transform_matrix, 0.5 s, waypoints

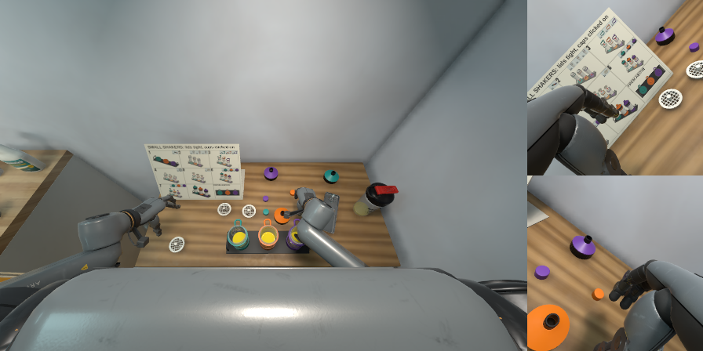R 404 -149 961, 0 1 -100, 100 -5 0, 56, tips 17 11 124, 27 83 125, 6 83 125, -13 40 66. L 327 352 1024, 0 1 -100, -96 27 1, 94, tips 17 10 123, 28 -99 126, 6 -103 124, -13 -40 67. Base. Head 0 58. Camera 119 0 1650, 53 0 -85, 0 -100 0
right matrix: 0.051 0.999 0.002 0.404 0.999 -0.051 0.005 -0.149 0.005 0.001 -1.000 0.961; gripper: 0.056; thumb: 0.017 0.011 0.124; index: 0.027 0.083 0.125; middle: 0.006 0.083 0.125; ring: -0.013 0.040 0.066
left matrix: -0.268 -0.963 -0.005 0.327 -0.963 0.268 0.006 0.352 -0.004 0.006 -1.000 1.024; gripper: 0.094; thumb: 0.017 0.010 0.123; index: 0.028 -0.099 0.126; middle: 0.006 -0.103 0.124; ring: -0.013 -0.040 0.067
base: 0.000 0.000 0.000
head: 0.001 1.014

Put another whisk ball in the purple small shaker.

right matrix: 0.417 0.909 -0.003 0.443 0.909 -0.417 -0.001 -0.234 -0.002 -0.002 -1.000 0.930
left index: 0.029 -0.103 0.124; middle: 0.006 -0.104 0.124; ring: -0.013 -0.040 0.066
